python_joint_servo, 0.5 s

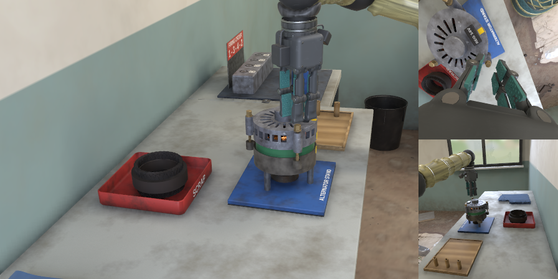R joints 109 32 90 97 107 98 -137, 730 -47 970, 0 0 -100, -39 92 0, 28. Torso joints 431. Camera 893 836 1318, 1 -91 -41, -100 2 -6
arm.servo_j([1.900, 0.557, 1.567, 1.692, 1.867, 1.706, -2.385])
arm.gripper.move(0.028)
torso.move(0.431)

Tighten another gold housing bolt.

arm.servo_j([1.910, 0.561, 1.525, 1.704, 1.872, 1.669, -2.080])
